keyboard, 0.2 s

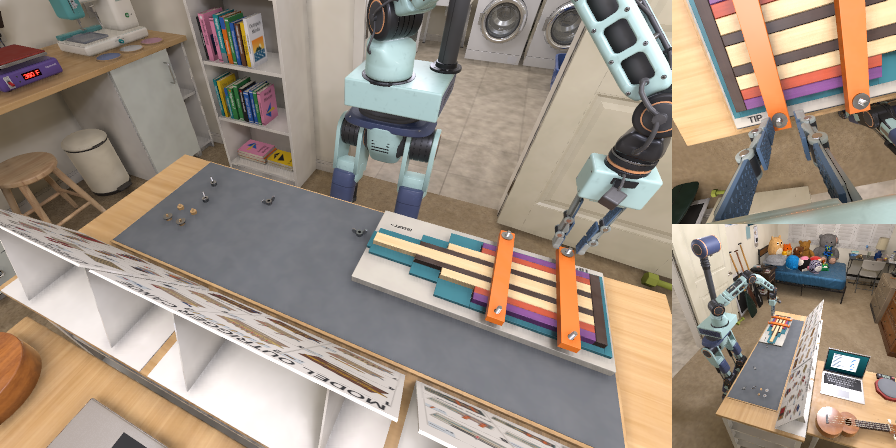R 477 504 453, 0 100 0, -92 0 40, 32. Base. Camera 610, -1 71 71, 100 1 0

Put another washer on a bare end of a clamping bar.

> a41 r8 w8
